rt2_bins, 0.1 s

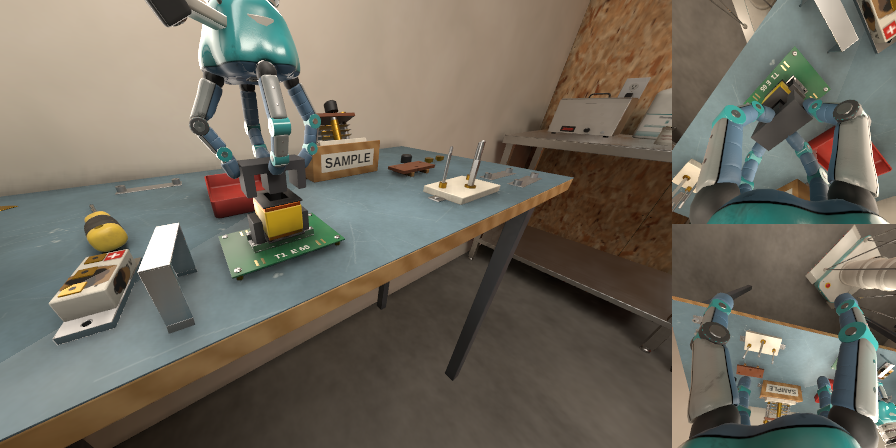R 419 -330 270, 0 0 -100, 0 100 0, 126, tips 0 -73 123, 72 0 123, 0 72 123, -72 0 123. L 413 60 102, -6 -4 -100, -50 86 -1, 58, tips 0 35 122, 22 0 120, 0 -37 122, -13 0 116. Base. Head -2 28. Camera 168 -3 157, 88 -3 -47, -3 -100 0

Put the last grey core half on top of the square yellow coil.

0 128 128 128 128 128 128 0 128 128 128 128 128 128 128 128 128 128 128 128 128 128 126 128 128 128 168 128 128 128 128 128 128 128 128 128 128 128 128 128 128 128 128 128
